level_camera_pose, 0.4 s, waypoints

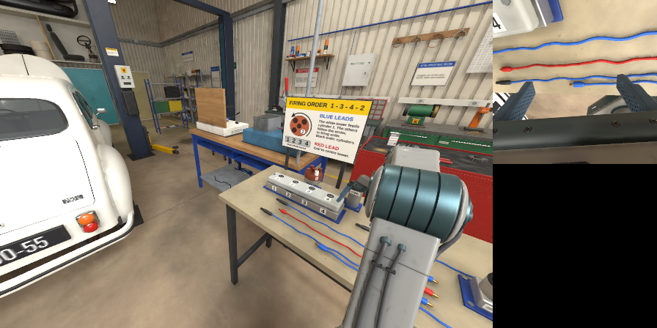R 391 404 459, -39 92 0, 59 25 -77, 110. Base. Camera 536, 0 43 90, 100 0 0
R598601365461592500559525423110 B500500500

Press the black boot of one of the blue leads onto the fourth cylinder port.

R609604368447584515510524403086
